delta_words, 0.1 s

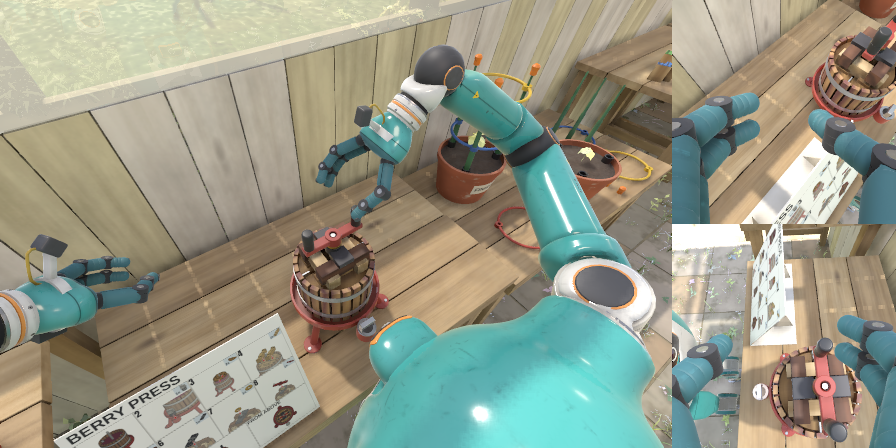R 6 371 389, -62 68 -39, -54 -1 84, 80, tips 0 -49 146, 12 48 147, -12 48 147. L -314 412 259, 22 64 74, 96 1 -29, 37, tips 0 28 145, 12 -26 146, -12 -26 146. Base. Camera 905, -1 75 66, 100 1 0

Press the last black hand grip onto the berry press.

R right 3 up 7 near 3 tipaway 0 open 1t500500500i500500500m500501500 L down 1t500500500i500500500m500500500 B500500500
